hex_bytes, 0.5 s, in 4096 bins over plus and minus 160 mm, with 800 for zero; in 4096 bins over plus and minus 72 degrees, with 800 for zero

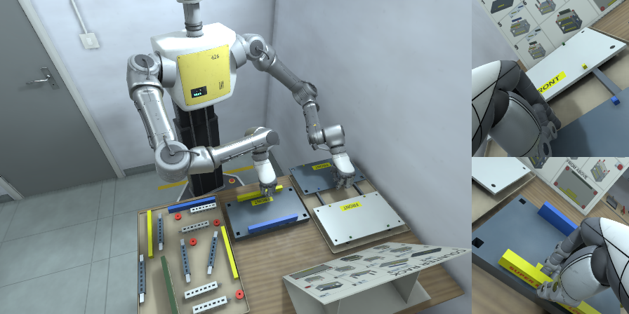R 109 805 610, -2 100 4, 31 5 -95, 8, tips 16 37 136, 23 61 136, 6 61 136, -11 43 72. L 418 839 644, 5 98 -20, -27 21 94, 0, tips 22 -47 87, 19 -50 134, 7 -47 80, -11 -44 71. Base. Camera 871, -2 71 71, 100 2 0

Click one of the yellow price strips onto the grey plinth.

800805865800800800FFF800800800800800800800800800800800800800800800800800800FFF800800800800800800800800800800800800800800800
